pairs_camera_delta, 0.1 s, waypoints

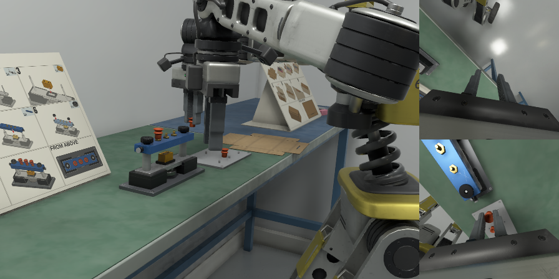R -42 -51 1186, -5 97 22, -73 -19 65, 18. L 5 0 752, -5 97 22, 17 22 -96, 36. Base. Camera 331, 5 -97 -22

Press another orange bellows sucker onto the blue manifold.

R: position x=-19 y=-12 z=-44 rotation rx=+0.1 ry=+0.5 rz=+0.6 grip=-17 | L: position x=+0 y=-1 z=+1 | base forward=-1 left=+0 turn_left=+0.0
